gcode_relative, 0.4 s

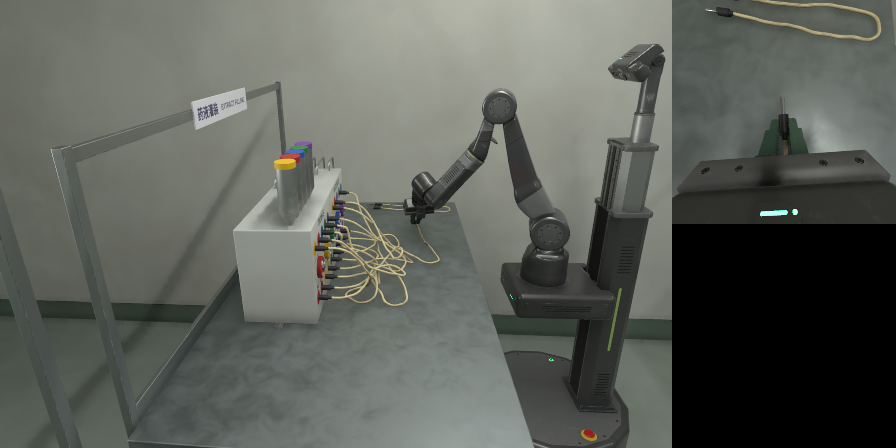R 480 -251 34, 11 -57 -82, -98 -20 0, 13. Base. Camera 566 1484 686, 12 -93 -36, -99 -11 -5

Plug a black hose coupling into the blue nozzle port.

G91 G1 X16.9 Y15.6 Z74.6 A0.1 B0.0 C9.9 S0.0
